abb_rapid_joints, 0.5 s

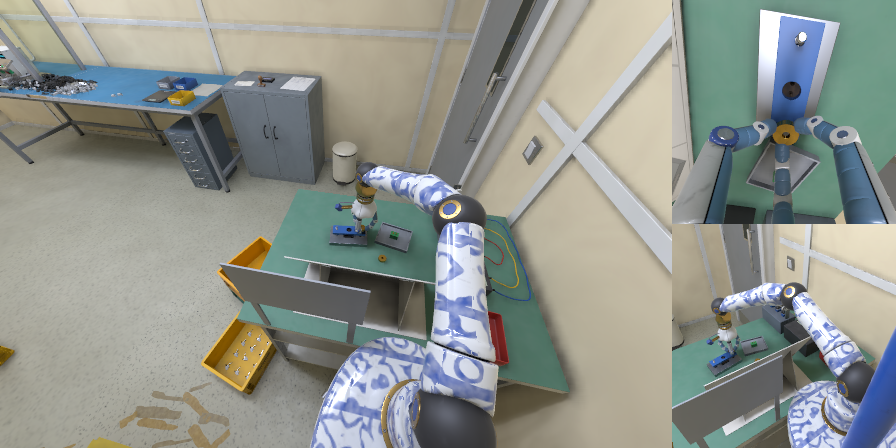R joints 7 67 52 67 -51 69 59, 619 187 72, 0 0 -100, 97 -25 0, 23, tips 0 -18 146, 18 11 146, -18 8 146. Torso joints 595. Base. Head 11 49. Camera 17 166 767, 65 13 -75, 20 -98 0
MoveAbsJ [6.9,66.6,52.4,67.3,-51.5,68.8,59.2], vmax, fine, tool0;
g_MoveTo 23.0;
Set_thumb [0.0,-18.0,146.2];
Set_index [18.1,11.1,146.5];
Set_middle [-17.6,7.6,146.4];
Set_torso [595.3];
Set_base [0.0,0.0,0.0];
Set_head [11.5,48.6];

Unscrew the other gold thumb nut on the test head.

MoveAbsJ [9.6,70.0,60.2,67.3,-58.9,72.6,-4.2], vmax, fine, tool0;
g_MoveTo 8.0;
Set_thumb [0.0,-5.3,140.4];
Set_index [1.8,0.5,137.9];
Set_middle [-0.5,1.3,137.4];
Set_torso [593.9];
